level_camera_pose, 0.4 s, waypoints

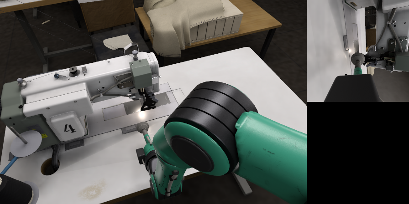R -67 658 431, -27 41 87, -12 -91 39, 40. Camera 744, -3 77 64, 100 5 0
R483665358473541587488409539040

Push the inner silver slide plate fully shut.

done
